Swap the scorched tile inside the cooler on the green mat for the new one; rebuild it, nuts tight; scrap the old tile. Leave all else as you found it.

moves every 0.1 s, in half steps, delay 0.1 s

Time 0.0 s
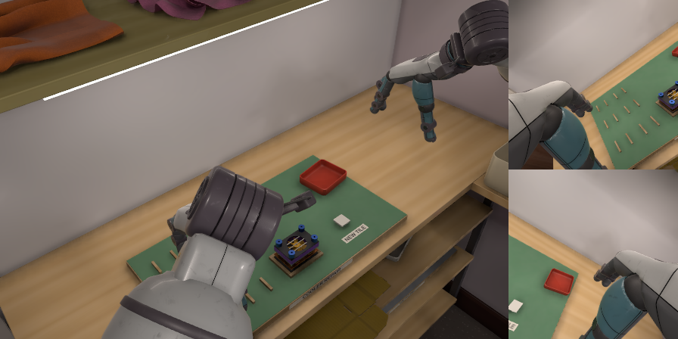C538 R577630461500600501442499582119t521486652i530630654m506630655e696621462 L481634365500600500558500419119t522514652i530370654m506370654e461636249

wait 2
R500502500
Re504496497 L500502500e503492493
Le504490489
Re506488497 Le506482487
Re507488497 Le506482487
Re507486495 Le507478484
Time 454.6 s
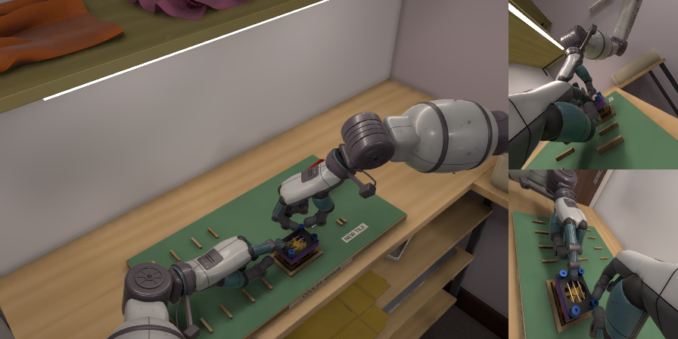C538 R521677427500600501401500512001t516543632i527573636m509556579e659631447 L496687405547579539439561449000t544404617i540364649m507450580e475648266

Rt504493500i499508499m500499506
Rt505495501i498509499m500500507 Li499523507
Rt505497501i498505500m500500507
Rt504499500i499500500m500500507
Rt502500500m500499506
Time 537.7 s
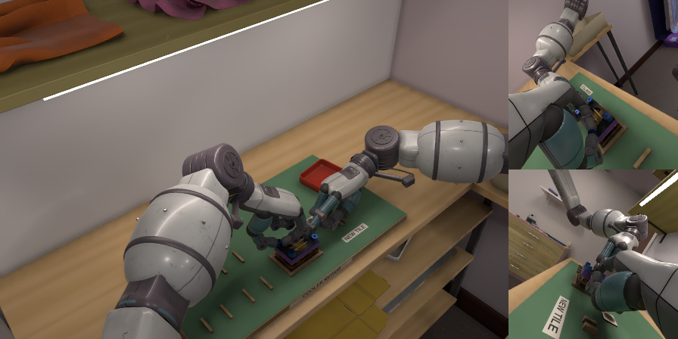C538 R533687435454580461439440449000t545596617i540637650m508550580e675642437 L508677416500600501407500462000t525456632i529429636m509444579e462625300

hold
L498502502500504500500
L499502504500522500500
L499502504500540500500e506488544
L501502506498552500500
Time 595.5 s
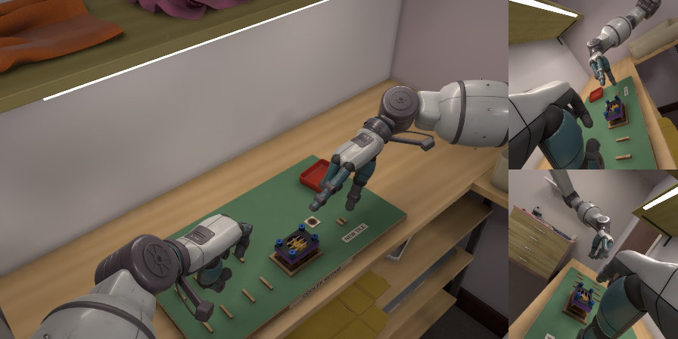C538 R539665434462587469433451444077t524493654i523629653m508553592e684626444 L486659387517594530452534419010t524463633i526419635m509446593e455598241

R493506503500526490500t499505501i499498501
R485512509500552480500t500510501i499496501
R485512509502560477500t500513501i500492501
R487508509500552482500t500512500i500490500
R489508506501546484500t500511500i500489500
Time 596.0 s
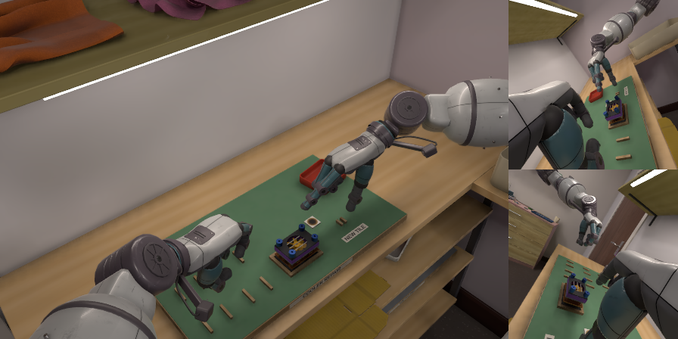C538 R537667436464591479416459464071t522497653i521622655m508555593e688621446 L486659387517594530452534419010t524463633i526419635m509446593e455598241

R487508507501544484500t500511500i500490500
R487508507501544484500t500510498i500490500e495512495
R487508505501544484500t501511491i500489495e490552480
R485512505500550482500t502512484i501489489e477590464
R482512510502560477500t502510482i502490484e456600462
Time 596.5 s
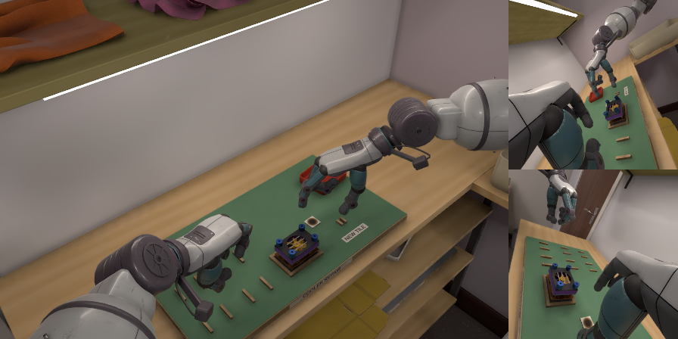C538 R534670438472596490404472499045t522514651i522604654m508555593e688620446 L486659387517594530452534419010t524463633i526419635m509446593e455598241

R478514512503568473500t501507488i502492485e435592468
R478514514502572471500t500506495i502492491
R480518512503568473500t500505498i499500503m500500499
R482522514504564477500t501511497i500495502m500500497
R486532511503556483500t500499499i500499498m500499500
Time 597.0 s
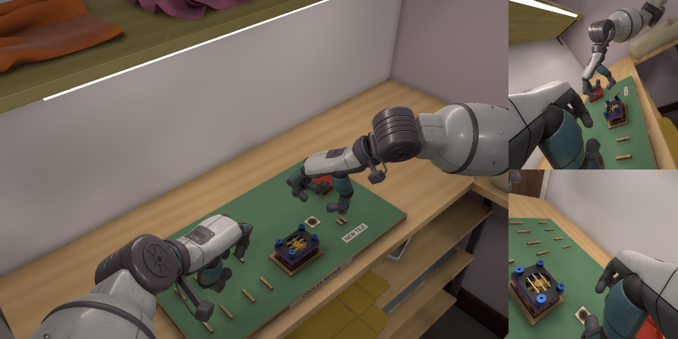C538 R530673441490600500414492551025t524527634i524590637m508555593e672640439 L486659387517594530452534419010t524463633i526419635m509446593e455598241

R491542506502548491500t500499500i501499495m500500501
R498540500503532495500t500497501i500501497
Rt500499501i500498499
Rt500504499i501492498m500500498
R502502498500500500500t500501500i500499500m500499500
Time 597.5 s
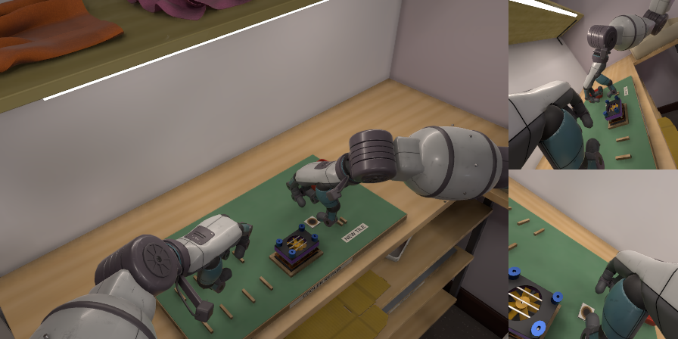C538 R528681443498600503436497577023t524529633i525589635m508554593e660649434 L486659387517594530452534419010t524463633i526419635m509446593e455598241

R500502498t500503500i500498500m500500499
R500506500t500499501i500503501m500500501
R502520500500498500500
R506536497500496498500
R506538497t500499500e513504495
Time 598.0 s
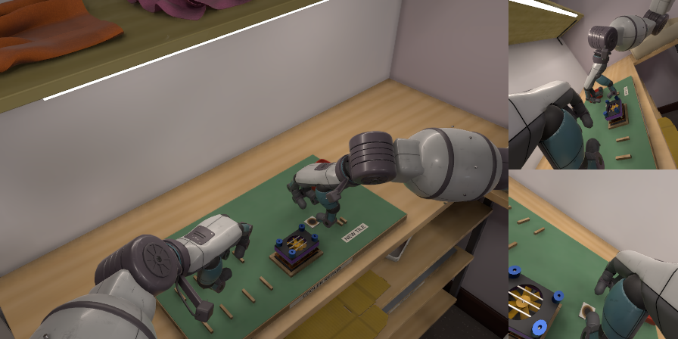C538 R529682443498600503436496577020t524530633i525587635m508554593e661650433 L486659387517594530452534419010t524463633i526419635m509446593e455598241

R504528499500498500500
R502516500
hold
hold
Rt500502500i500498500
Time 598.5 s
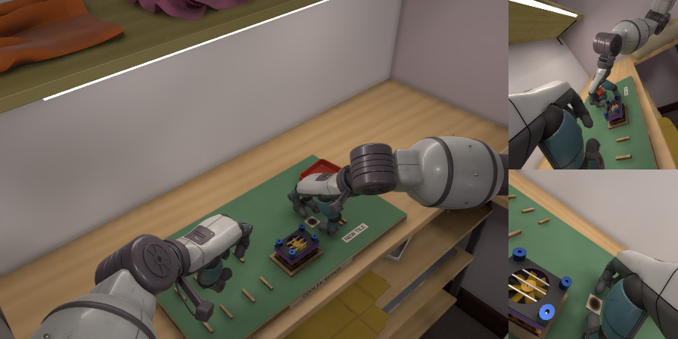C538 R529688442498600503435497576021t524530633i526587635m508554593e663651432 L486659387517594530452534419010t524463633i526419635m509446593e455598241

Rt500505500i500495500
hold
Ri500496500
Ri500496500
Rt500501500i500496501
Rt500502500i500496501
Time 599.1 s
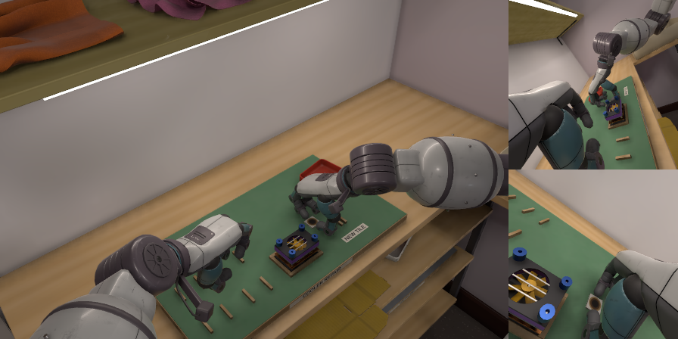C538 R529688442498600503435497576013t524534633i526582635m508554593e663651432 L486659387517594530452534419010t524463633i526419635m509446593e455598241

Rt500503500i500495500
Rt500503500i501495500
Rt500499500i500499500
Rt500501499i500498499m500500499
Rt501502498i501496498m500499496
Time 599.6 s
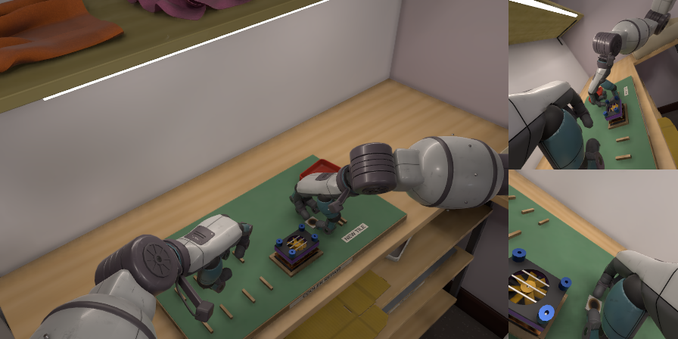C538 R529688442498600503435497576010t524536634i526578636m509554593e663651432 L486659387517594530452534419010t524463633i526419635m509446593e455598241

hold
Rt501504499m500500496
Rt500504499m500500496
Rm500500496
Rm500500496
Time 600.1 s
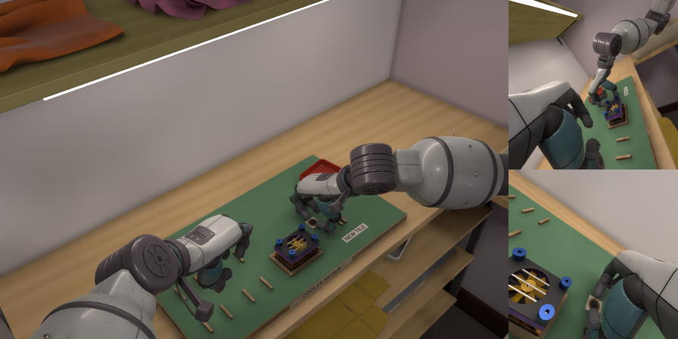C538 R529688442498600503435497576010t525536633i527578635m509554588e663651432 L486659387517594530452534419010t524463633i526419635m509446593e455598241

hold
R500494500m500500497
R500482500
R498466502m500501497
R498454502
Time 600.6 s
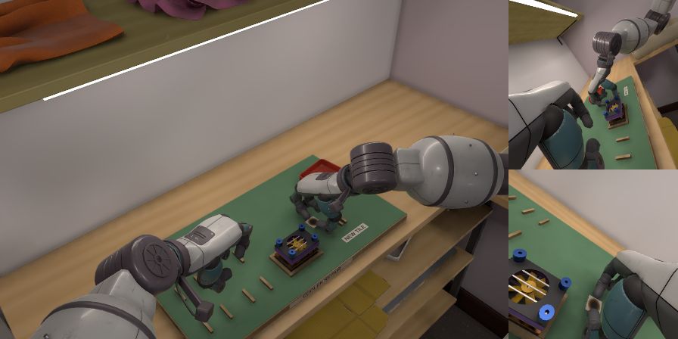C538 R530687442498600503435497576010t524536633i527578635m509554583e663650433 L486659387517594530452534419010t524463633i526419635m509446593e455598241

R502454510500492500500
R506462519500480498500
R509476537499464494500
R512488551498448490500e533438543
R516496562498438490500e535428544
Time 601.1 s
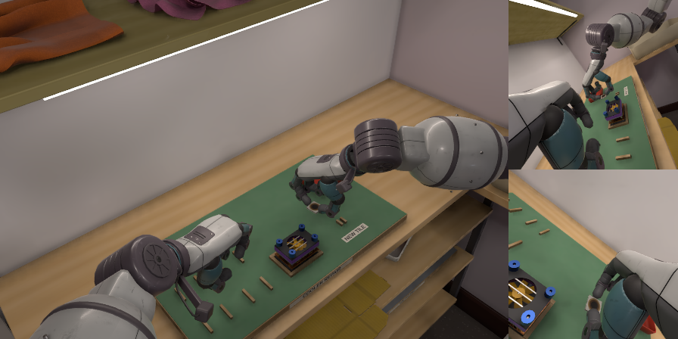C538 R530677445500600503425498567010t524536633i527578635m509555581e664644437 L486659387517594530452534419010t524463633i526419635m509446593e455598241

R517500566498432490500
R517500568496432491500
R515500568496432491500
R515500568496432491500
R515500566496430491500
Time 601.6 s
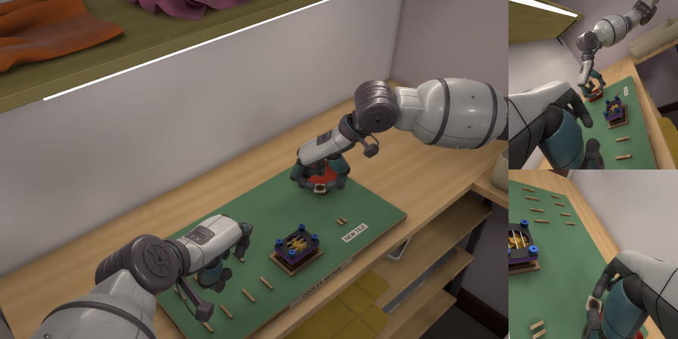C538 R535677461508600504402508517010t524536633i527578635m509555581e669629447 L486659387517594530452534419010t524463633i526419635m509446593e455598241

R517500566498430488500
R517500566498432488500
R516500560498436488500
R513500557498442490500
R510500539498458492500
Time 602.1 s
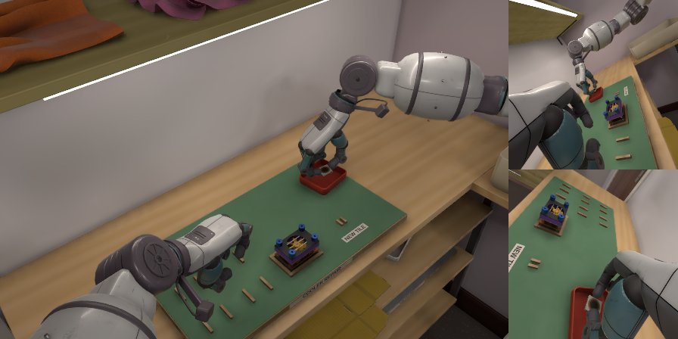C538 R539677478514599509410517460010t524536633i527578635m509555581e660621452 L486659387517594530452534419010t524463633i526419635m509446593e455598241

hold
hold
R500498500502500500500
R500498500
hold
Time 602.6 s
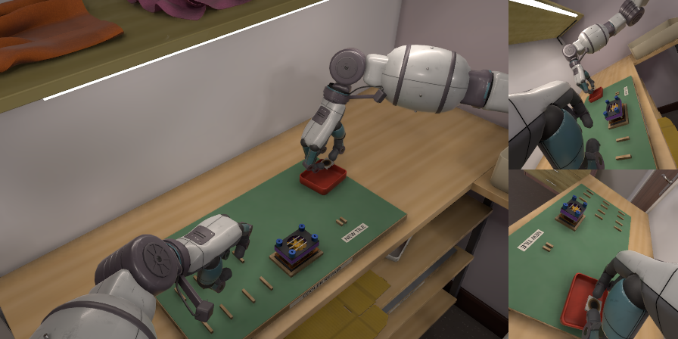C538 R540677483515598512420519443010t524536633i527578635m509555581e654620453 L486659387517594530452534419010t524463633i526419635m509446593e455598241

R500504500
R500516500
R500528500
R500534500
R500530500
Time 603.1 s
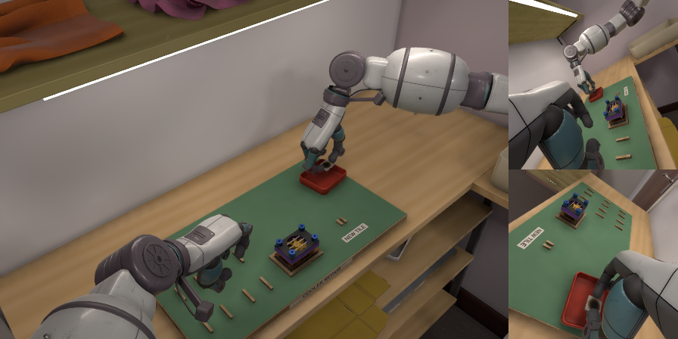C538 R540680483515598512420520443010t524536633i527578635m509555581e654621453 L486659387517594530452534419010t524463633i526419635m509446593e455598241

R502526500
R502520500
R500512500
hold
R500504500
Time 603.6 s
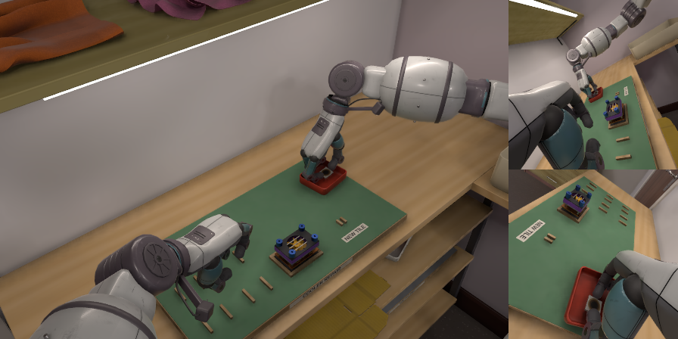C538 R540685483515598512420520444010t524536633i527578635m509555581e653623452 L486659387517594530452534419010t524463633i526419635m509446593e455598241

hold
Rt501503499
Rt501502499i500498499
Rt500499500i500501500
hold
Ri500501500
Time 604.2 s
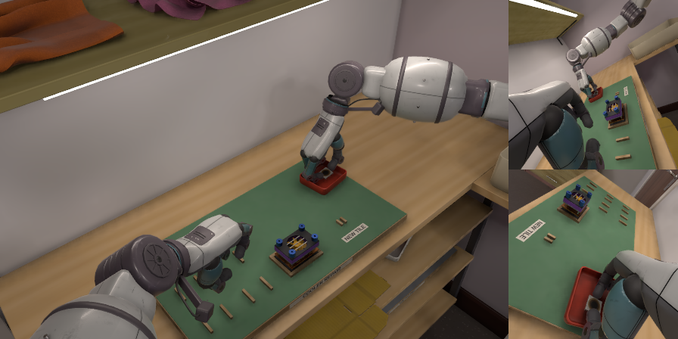C538 R540685483516598512420520444010t524536633i527578635m509555581e653623452 L486659387517594530452534419010t524463633i526419635m509446593e455598241

Rt500498501i500502500
Rt500497501i500503500
Rt500494501i500505500
Rt500493501i499506500
Rt500493501i499506500
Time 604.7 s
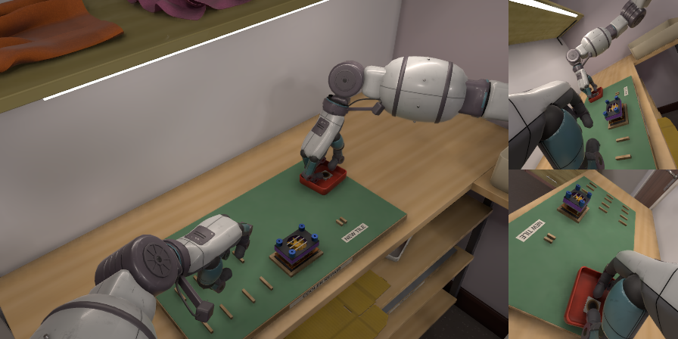C538 R540685483515598512420520444012t524535633i527579635m509555581e653623452 L486659387517594530452534419010t524463633i526419635m509446593e455598241

Rt499494502i499506501
Rt499495502
Rt499498501i499504501m500499512
Rt500499500i500501500
Rt500501500i500499500m500500508
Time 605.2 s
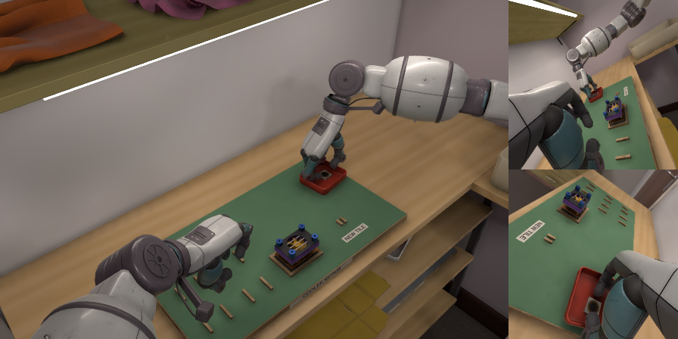C538 R540685483515598512420519444018t524530633i526583635m509554583e654623452 L486659387517594530452534419010t524463633i526419635m509446593e455598241

Rt500502500i500498500m500501497
R500502500m500500496
R500480500t500502500m500500496e502486508
R500454500m500500496e502476512
R498418502t500500501i500503501m500500506e503466516
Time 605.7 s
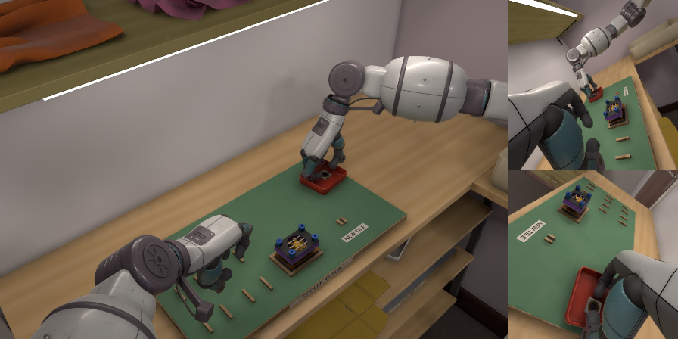C538 R541684483516598512420520444015t524532632i526581635m509554587e654623452 L486659387517594530452534419010t524463633i526419635m509446593e455598241

R500404500m500500507e503464516
R500402500e501464516
R500420498e498470513
R500454500
hold
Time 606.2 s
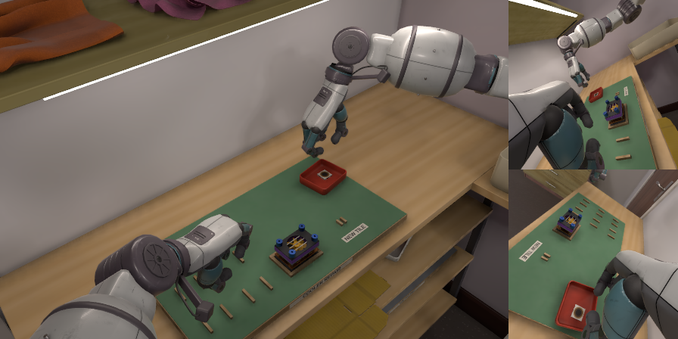C538 R540663483515598512420519444016t524532633i526584636m509554593e655614456 L486659387517594530452534419010t524463633i526419635m509446593e455598241

hold
hold
hold
R500500500
hold
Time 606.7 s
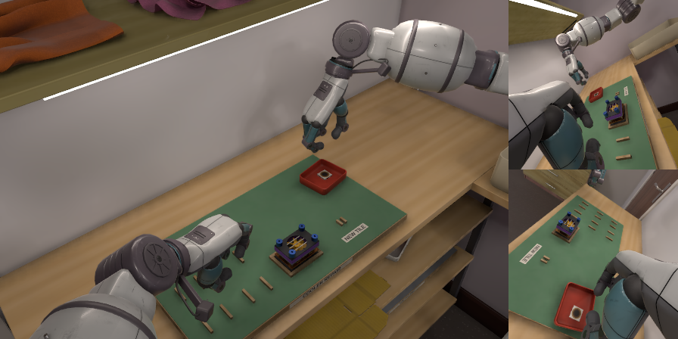C538 R540661483515598512420519444016t524532633i526584636m509554593e655613456 L486659387517594530452534419010t524463633i526419635m509446593e455598241

hold
hold
hold
hold
hold
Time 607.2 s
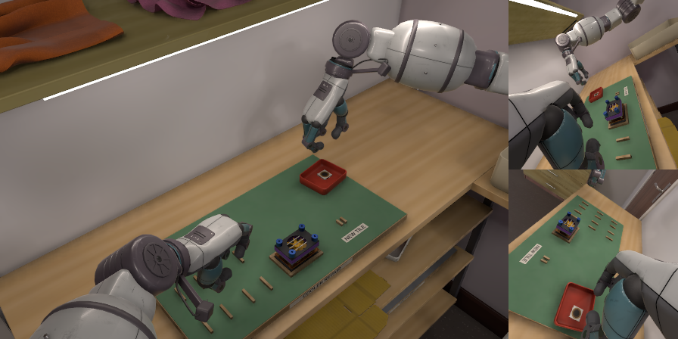C538 R540661483515598512420519444016t524532633i526584636m509554593e655613456 L486659387517594530452534419010t524463633i526419635m509446593e455598241

done
